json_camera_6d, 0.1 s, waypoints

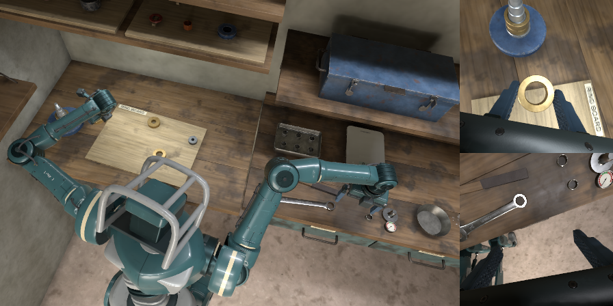R 427 174 1130, -8 51 86, 94 33 -11, 110. L -527 -145 1320, -47 17 87, 61 -65 46, 53. Base. Camera 2096, 8 -51 -86
{"right": {"position": [0.427, 0.174, 1.130], "rotation": [0.338, -0.795, 0.504, 0.938, 0.329, -0.109], "gripper": 0.110}, "left": {"position": [-0.527, -0.145, 1.320], "rotation": [-0.636, -0.744, -0.205, 0.610, -0.647, 0.458], "gripper": 0.053}, "base": [0.000, 0.000, 0.000]}

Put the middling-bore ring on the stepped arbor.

{"right": {"position": [0.427, 0.175, 1.131], "rotation": [0.338, -0.795, 0.504, 0.938, 0.329, -0.109], "gripper": 0.110}, "left": {"position": [-0.584, -0.185, 1.292], "rotation": [-0.692, -0.676, -0.252, 0.518, -0.709, 0.479], "gripper": 0.043}, "base": [-0.001, 0.000, 0.000]}
